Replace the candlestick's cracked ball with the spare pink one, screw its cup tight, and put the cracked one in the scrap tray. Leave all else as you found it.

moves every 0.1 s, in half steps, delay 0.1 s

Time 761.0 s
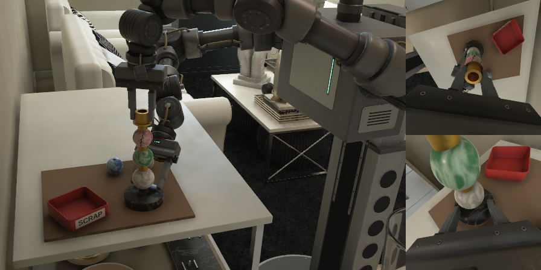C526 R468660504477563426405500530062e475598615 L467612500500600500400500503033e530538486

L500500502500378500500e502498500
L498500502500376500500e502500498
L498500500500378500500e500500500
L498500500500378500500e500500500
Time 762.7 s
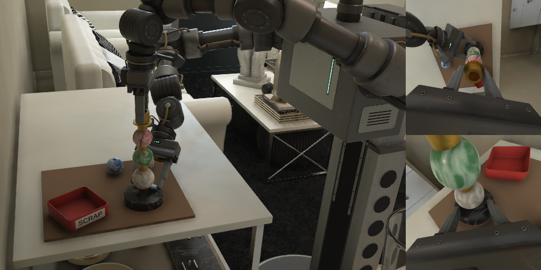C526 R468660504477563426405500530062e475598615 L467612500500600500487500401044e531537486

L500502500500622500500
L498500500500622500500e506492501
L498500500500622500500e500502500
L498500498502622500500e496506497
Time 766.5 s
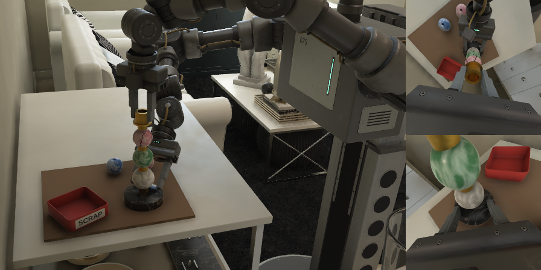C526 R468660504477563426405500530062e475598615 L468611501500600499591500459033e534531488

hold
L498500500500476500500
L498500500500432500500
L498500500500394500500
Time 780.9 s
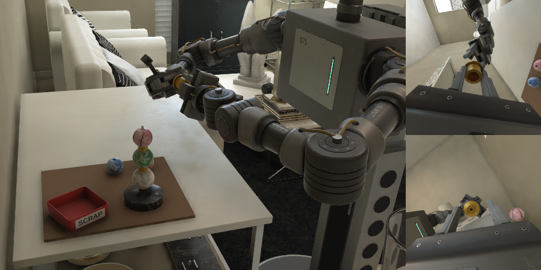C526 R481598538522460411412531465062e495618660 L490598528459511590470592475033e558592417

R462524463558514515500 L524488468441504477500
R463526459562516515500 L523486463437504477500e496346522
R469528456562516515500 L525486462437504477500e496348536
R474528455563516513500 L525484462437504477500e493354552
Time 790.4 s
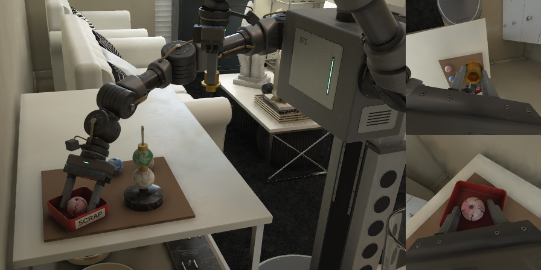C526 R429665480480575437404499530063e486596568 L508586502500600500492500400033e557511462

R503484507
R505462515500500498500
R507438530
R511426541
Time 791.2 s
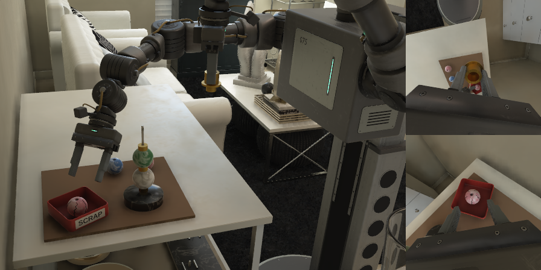C526 R433649494480576438404499529063e476585589 L508586502500600500492500400033e557511462

R531474611505500497500
R539482611
R550496606504500499500
R559510604505498497500
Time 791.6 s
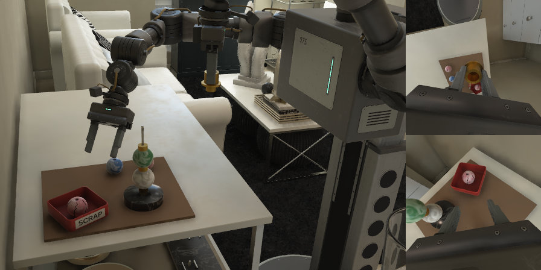C526 R439644515481577439405499530063e473580612 L507586502500600500492500400033e557511462

R568522598505498497500
R574534588505500497500
R577542581505500497500
R580546577507500497500e519516573
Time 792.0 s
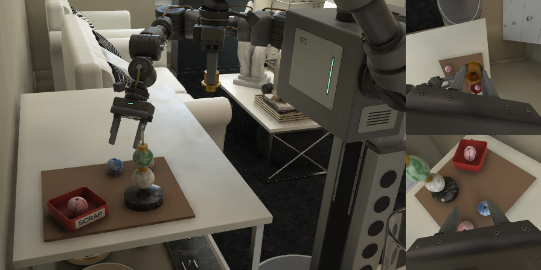C526 R452648534482579442404500530063e475581632 L507586502500600500492500400033e557511462

R570540565e518510556
R556532551e516510546 Le500500500
R535520531
hold
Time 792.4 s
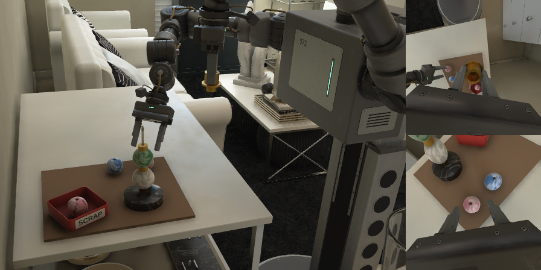C526 R464655546482581443404500529063e478584644 L508586502500600500492500400033e557511463

hold
hold
hold
R498518489502498498500
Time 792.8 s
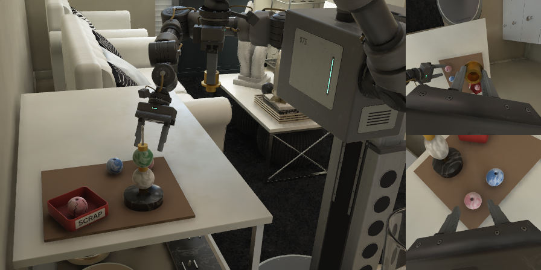C526 R465656547483581443404500529063e479585646 L507586502500600500492500400033e557511462

R496534479
R495544473
R492538474502500500500
R494536477
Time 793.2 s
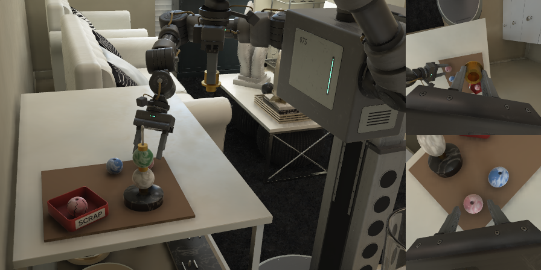C526 R464662543484581444404500529063e478588642 L507586502500600500492500400033e557511462

R495530481
R498520487
R497506493
hold
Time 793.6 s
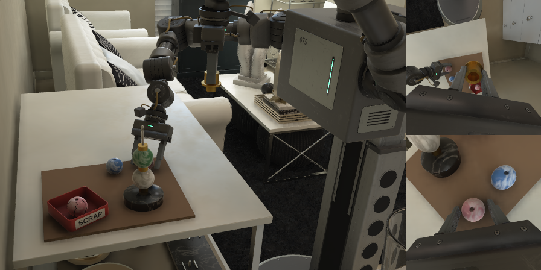C526 R463667540484582445404500528063e477592638 L508586502500600500492500400033e557511462

hold
hold
R500500500500500500474
hold
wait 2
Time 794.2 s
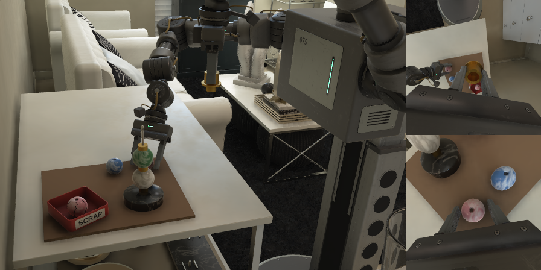C526 R463667539484582445404500528057e477592637 L508586502500600500492500400033e557511462

hold
hold
R502484500
R502458500
R501426492
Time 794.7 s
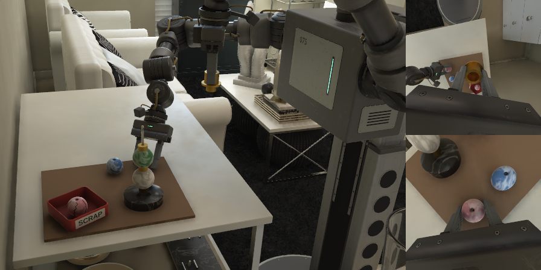C526 R463667540484582445404500528047e477592637 L507586502500600500492500400033e557511462

R501408484
R503396470
R503392460e490426464
R505392452e492420456
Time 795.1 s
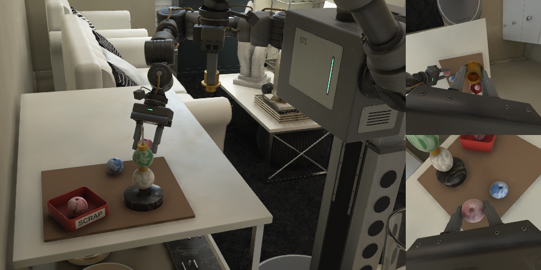C526 R463650537484582445404500528046e476582636 L508586502500600500492500400033e557511462

R505390448
R505392450
R505392450
R504394446
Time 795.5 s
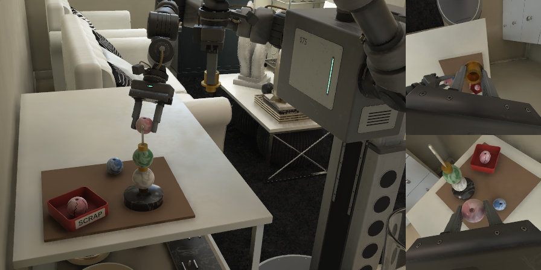C526 R464630527484582445404500528046e475567627 L507586502500600500492500400033e557511462

R505400440
R506416430
R508444420
R508472412
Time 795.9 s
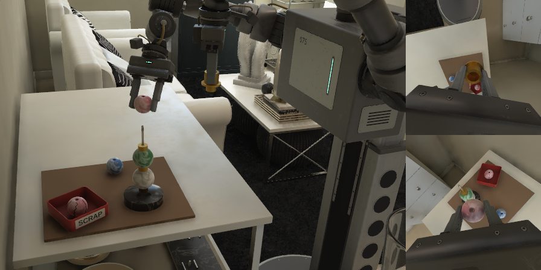C526 R465611516484582445404500528046e476555615 L508586502500600500492500400033e557511462

R507496416
R506514432
R503526460
R501526486e499512484
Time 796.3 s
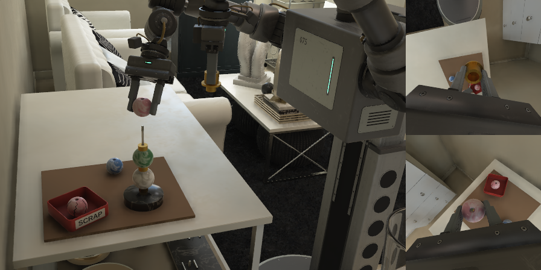C526 R467609500484582445404500528046e477553599 L507586502500600500492500400033e557511462

Re498506500
hold
R502498500
hold
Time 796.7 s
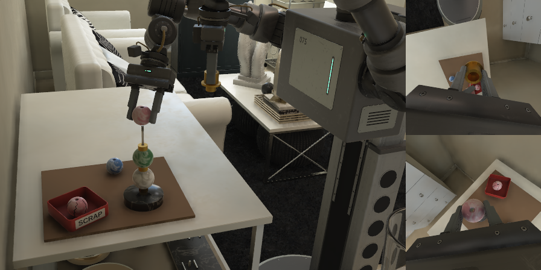C526 R467612498484582445404500528046e477555598 L507586502500600500492500400033e557511462

hold
hold
hold
R500500502
R500504502
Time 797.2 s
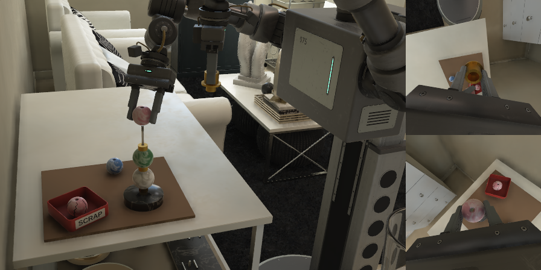C526 R467612498484582445404500528046e477555597 L507586502500600500492500400033e557511462

R502508500
R502512500
R502512500
R500512500
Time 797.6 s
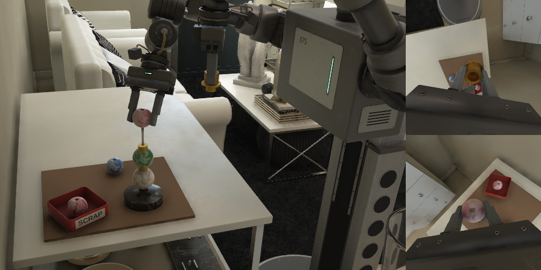C526 R467614498484582445404500528046e477555598 L507586502500600500492500400033e557511462

R500512500
R500512500
R502512500
R502510500
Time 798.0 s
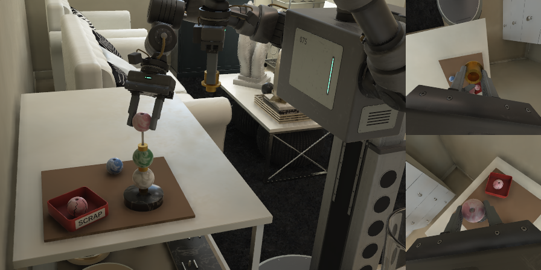C526 R467617498484582445404500528046e477557598 L507586502500600500492500400033e557511462

R502510502
R500510502
R500512500
R500512500
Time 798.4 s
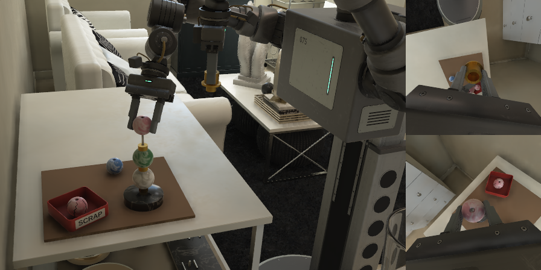C526 R467619498484582445404500528046e476559598 L508586502500600500492500400033e557511462

R502512500
R502512500
R500512500
R500510500
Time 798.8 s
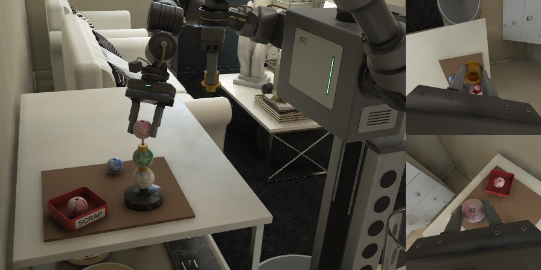C526 R467622498484582445404500528046e476561598 L507586502500600500492500400033e557511462

R500510500
R502512500
R502512500
R500512502
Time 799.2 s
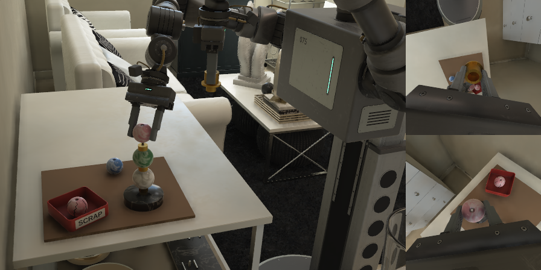C526 R467624498484582445404500528046e476562597 L507586502500600500492500400033e557511462

R500512502
R500512502
R502510500
hold
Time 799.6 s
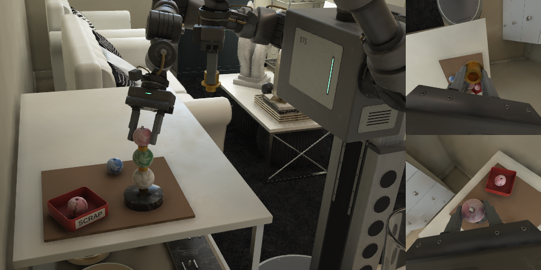C526 R467626498484582445404500528046e475564598 L507586502500600500492500400033e557511462

hold
hold
R500500500
hold
hold
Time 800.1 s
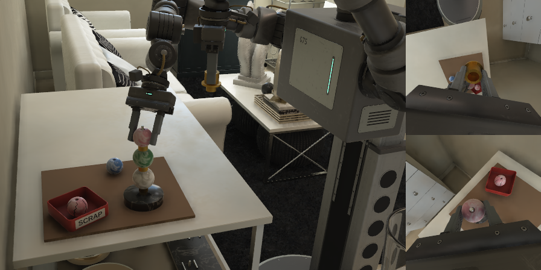C526 R467626498484582445404500528046e475564598 L508586502500600500492500400033e557511462

hold
hold
R500498500
hold
hold
hold
R500500500500500500516
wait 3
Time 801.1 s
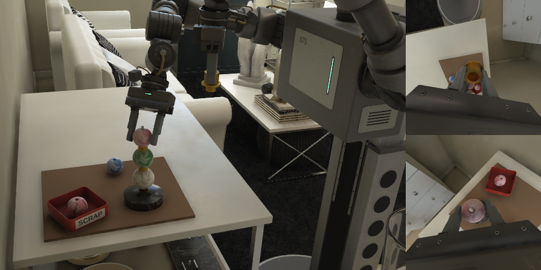C526 R467627498484582445404500528059e475564597 L508586502500600500492500400033e557511462

R504498513
R512494537
R520494560498502502500
R523502573496500501500
